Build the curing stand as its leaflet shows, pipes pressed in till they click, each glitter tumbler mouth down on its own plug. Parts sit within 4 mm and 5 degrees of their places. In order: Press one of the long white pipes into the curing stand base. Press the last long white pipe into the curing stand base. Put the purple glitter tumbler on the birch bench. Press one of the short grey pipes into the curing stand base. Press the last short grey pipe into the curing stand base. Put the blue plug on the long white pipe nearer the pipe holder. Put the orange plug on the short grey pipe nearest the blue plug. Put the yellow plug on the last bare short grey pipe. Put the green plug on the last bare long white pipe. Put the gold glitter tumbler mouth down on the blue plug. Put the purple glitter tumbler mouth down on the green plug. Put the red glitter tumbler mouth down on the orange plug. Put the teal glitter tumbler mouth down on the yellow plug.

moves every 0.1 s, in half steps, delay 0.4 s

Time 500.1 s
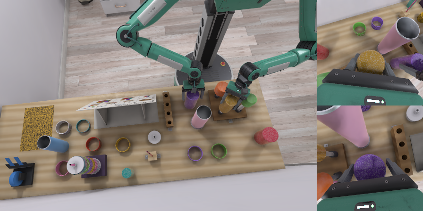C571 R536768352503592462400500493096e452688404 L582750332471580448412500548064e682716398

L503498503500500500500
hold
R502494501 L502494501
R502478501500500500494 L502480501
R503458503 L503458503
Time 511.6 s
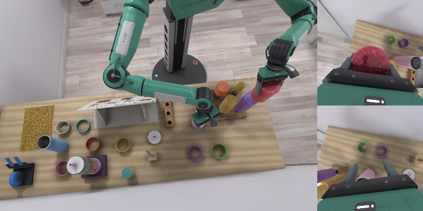C571 R547733298522589461412500452076e446679344 L614711336509587452401501483084e670693429

hold
hold
hold
hold
hold
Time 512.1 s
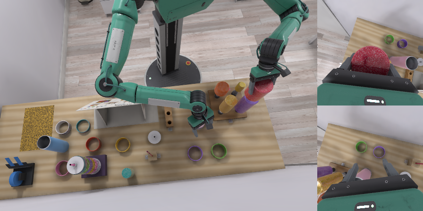C571 R543733296524589462415500447076e439679335 L609711338511587452403500478084e657693434

hold
hold
hold
R492482498500502500500 L497500521500504500500
R477466491500504500500 L490502544500510500500
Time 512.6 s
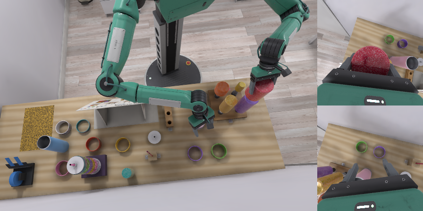C571 R543733297524589462415500447076e439679335 L609711338511587452403500478084e657693434

R449460475499510498500 L485504573500518500500
R421466460497514499500 L481508597500524500500
R405474451497516499500 L479510608500526500500
R405480451499518498500 L479512605501526502500
R404486449499520498500 L480520603501524502500
